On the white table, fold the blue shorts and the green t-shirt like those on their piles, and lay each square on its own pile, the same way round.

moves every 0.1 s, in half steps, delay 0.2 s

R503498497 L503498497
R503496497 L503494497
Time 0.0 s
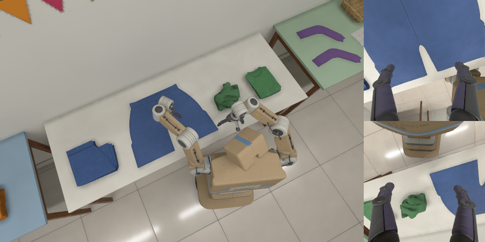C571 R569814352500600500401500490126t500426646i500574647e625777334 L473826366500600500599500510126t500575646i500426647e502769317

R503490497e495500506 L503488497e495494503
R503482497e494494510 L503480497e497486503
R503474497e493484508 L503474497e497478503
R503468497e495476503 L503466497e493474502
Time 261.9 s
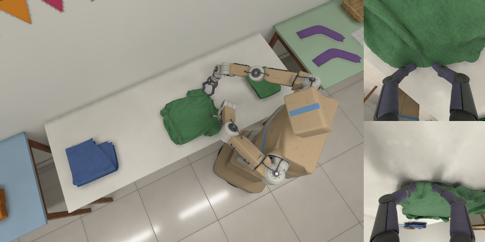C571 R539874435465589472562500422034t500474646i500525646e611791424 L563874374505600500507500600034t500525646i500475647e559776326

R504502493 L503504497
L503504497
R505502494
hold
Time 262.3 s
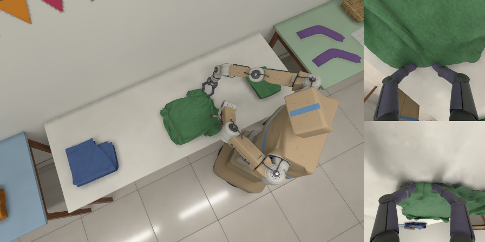C571 R539874435464589472562500422034t500474646i500524646e611792423 L563874374505600499507500600033t500525646i500475646e559777327

Ri500501501
Rt500500501 Li500499501
hold
hold
Ri500501501
hold
Li500498501
hold
Ri500501501
Li500498502
Rt500499500
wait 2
Rt500504499i500494499 Lt500496499i500506499
Rt500514496i500480494 L503502497t500486496i500520493
Rt500523491i500468486 Lt500478492i500532486
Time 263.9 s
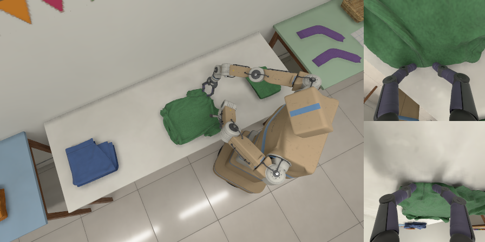C571 R539874435464589472562500422033t500475646i500525646e611792423 L563874374505600499507500600033t500525646i500476647e560777327

R507500495t500524490i500468484 Lt500477490i500532484
Rt500514495i500483492 L501500496t500487495i500517493
R507496495t500505500i500494499 L501500496t500495499i500506499
R505498494t500499503i500502503 L503502497t500498501i500502501
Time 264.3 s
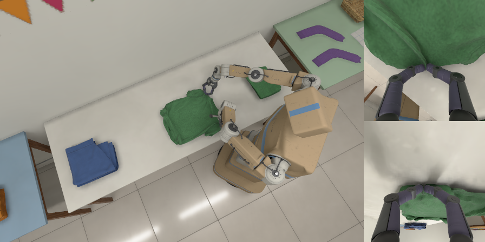C571 R538875435465589472562500422000t500490641i500506640e611792423 L563875374505600499507500600000t500511641i500495640e560777327

R505500494t500496503i500505504 L503504497t500500501i500499502
R504502493 Lt500501502i500498503
Rt500497502i500502502 Lt500503502i500497502
Ri500502501 Li500497502
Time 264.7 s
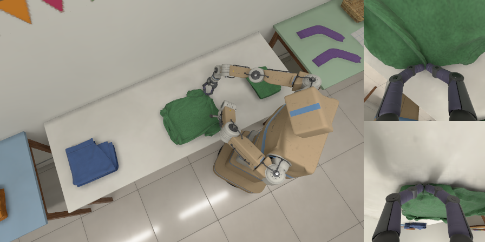C571 R538875435464589472562500422002t500490643i500509644e612792423 L563875374505600500507500600001t500510642i500493642e559777327

Rt500495503i500504502 Lt500505502i500495502
R507502495t500498502i500499501 L501504496t500503502i500499501
Rt500506498i500487495 L501502496t500494498i500512495
Rt500514493i500476487 Lt500485493i500524487
R507502492t500514493i500477487 Lt500482491i500527484
Rt500517491i500473484 Lt500483492
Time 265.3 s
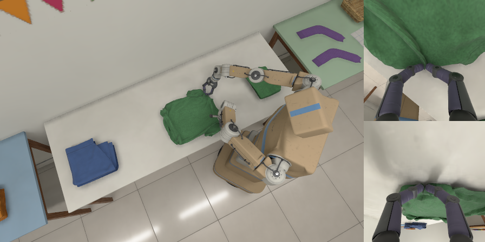C571 R538874435464589472562500422001t500491643i500508644e612793423 L563875374505600500507500600001t500510643i500492643e559777327

Rt500518491i500472484
L502504494
Ri500472483
L502502494
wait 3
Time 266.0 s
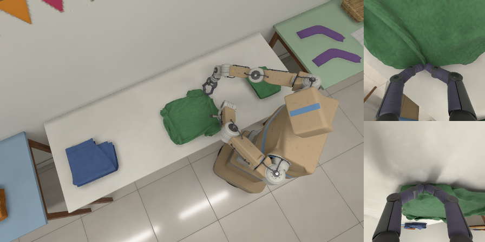C571 R538875435464589472562500422000t500491643i500507644e611792423 L563875374505600500507500600000t500509643i500493643e559777326

R508488494e504484517 L501488496
R507472492e506464535 L498472496
R507460492t500516492i500475485e508460536 L498462499i500527484
R508456491t500510496i500483492 L498458499
R507456492t500506498i500489495 L500460497t500483491
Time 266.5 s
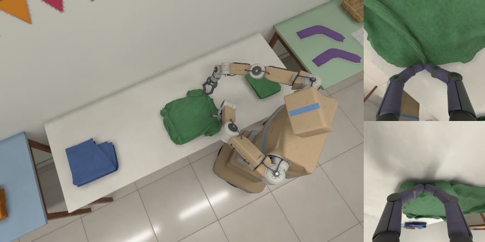C571 R538872435464589472562500422000t500491643i500507644e612788427 L563871374505600500507500600000t500509643i500493644e559776326

R507458492 L497460497501500498500i500528483
R505454491503498505500i500488495 L495454496504498495500
R501446490506496511500t500507497 L495446496507496492500
R499440489508496512500 L495442496509496492500t500482491
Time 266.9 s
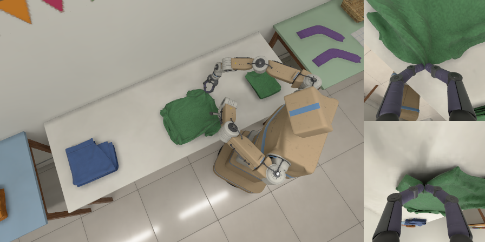C571 R538863434464589472562501422000t500491644i500508645e614781433 L562863374506600501507499600000t500509643i500493644e557770325

R498440487508498512500 L495442493509496492500
R498442487508498512500t500508497 L495442493509494492500
R498442487509496514500 L495442496509494492500
R496444489511496512500i500488494 L495444496508496491500
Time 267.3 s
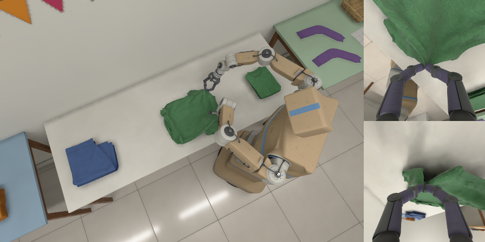C571 R537851432456587477563512423000t500491644i500507645e621773443 L561851374511599508504492600000t500509643i500493644e551763319

R496444489509498511500i500487494 L494444495508496491500
R496444489508498512500 L495446493509496492500
R498446490508496512500 L495448496509496492500
R499466492 L498466496
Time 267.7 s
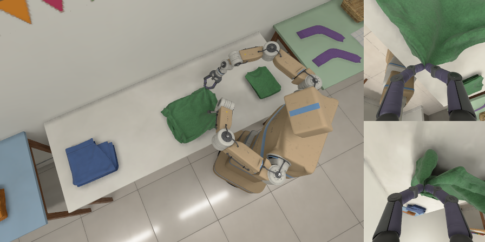C571 R536839431449584482563523426000t500491645i500508645e626767447 L560839374516598515499485599000t500509643i500493644e547758312

hold
R500496497502500501500
hold
hold
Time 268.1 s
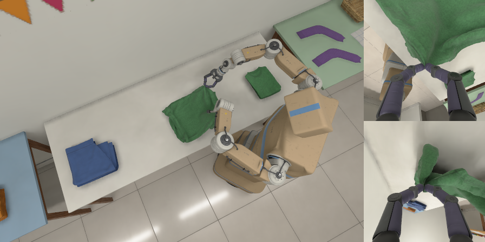C571 R535833430445582484563528428000t500491645i500507645e628764449 L559833374518597518498482598000t500509643i500493644e545755308

hold
R503498497
hold
L503498497
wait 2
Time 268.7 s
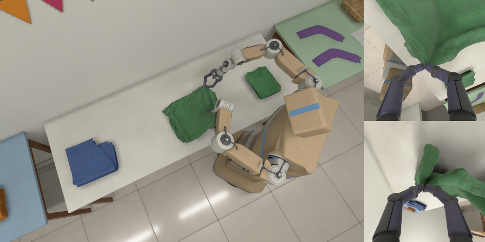C571 R535833430445582484563529428000t500491645i500507645e628764449 L559833374519597518498482598000t500509643i500493644e545755308

L501498498
hold
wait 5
R497470497505500504500 L498472493507496501500
R490444496509500508500 L494446489514494502500
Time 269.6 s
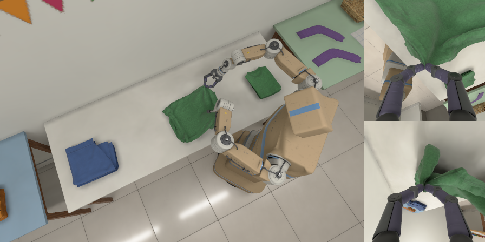C571 R535833430445582484563529428000t500491645i500507645e628764449 L559833374519597518498482598000t500509643i500493644e545755308

R487434494511500509500 L492434485516494500500
R487434494512500511500e498462490 L491434486516492500500
R487436497512500511500 L491436489514492502500i500528483
R486436498511500509500 L491438489514494502500
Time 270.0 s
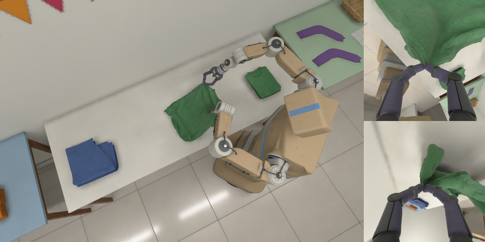C571 R533823430440580489561536430000t500491645i500507645e628760449 L558823372517595528493473596000t500509644i500493644e542751300

R486434498511500509500 L494436489514494502500
R487436497511500509500 L492436488517494502500t500481490
R488436495512500511500 L492436488517492502500
R488436495512500511500 L491436489514492502500
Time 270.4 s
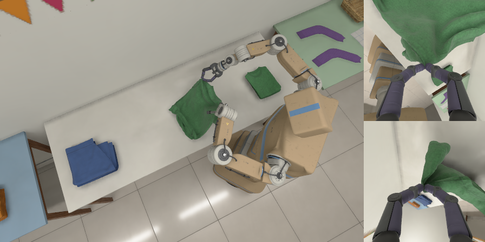C571 R529809430435576496558546433000t500491645i500507645e628752447 L555809371513591539489462592000t500509644i500493644e540746291

R487436497511500509500 L492438491514494502500
R489436498511500509500 L492436491514494502500i500528483
R490434496512500511500 L495436490514494505500
R493432496515502510500 L498434493516492506500
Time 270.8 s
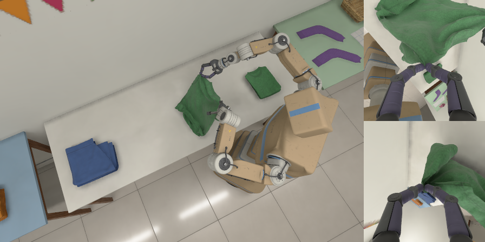C571 R526796430429571501555556438000t500491645i500507645e628746444 L553796369509586550485451586000t500509644i500493644e539743282

R495434496515502510500 L500434494516492506500
R497434495515502510500 L498434496515494508500e510474474
R495434496515502510500 L498436496515494508500
R495434496515502510500 L500436494515494508500
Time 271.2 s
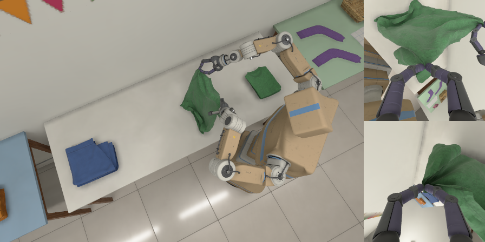C571 R524781429424565509550566444000t500491645i500507645e629739441 L552781368502580560483441579000t500510644i500493644e540738275

R495432496515502510500 L498434493515492508500
R497434497515502510500 L497434495515492508500
R495434496515502510500 L498434496516492506500
R495434496515502510500 L500434497516494506500
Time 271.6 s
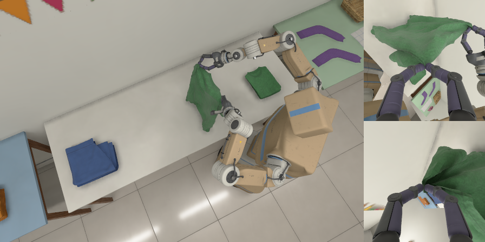C571 R522767429420557517544575451000t500491645i500507645e629733436 L550768367495573569482432571000t500510644i500494644e543733270

R495434496515502510500e501472472 L500432494516494509500
R497440497512502511500 L500438494515492508500
R500460497508502507500 L500462497509494505500
L503486500
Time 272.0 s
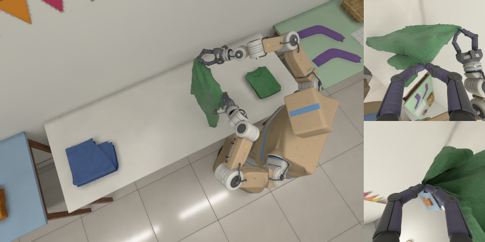C571 R520753428416549524537583459000t500491645i500507645e630727431 L549753367487563576483423561000t500510644i500494644e545729266

hold
hold
hold
hold
